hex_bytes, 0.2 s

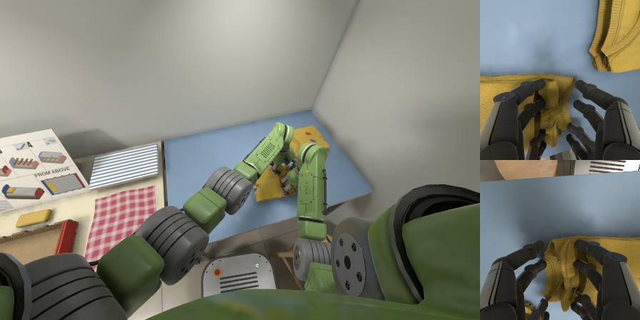R 237 726 334, -1 100 0, -97 -1 -24, 46, tips 18 -31 147, 18 31 147, -18 31 146, -18 -31 147. L 211 717 442, 25 97 6, 94 -25 24, 46, tips 19 31 147, 18 -31 147, -18 -31 147, -18 31 147. Base. Head -8 56. Camera 1536, 0 83 56, 100 0 0

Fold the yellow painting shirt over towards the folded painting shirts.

7FB7B27FB815809801A348008008008008008008008008008008008007FA8468137D37FD800A38800800800800800800800800800800800800800800800800800
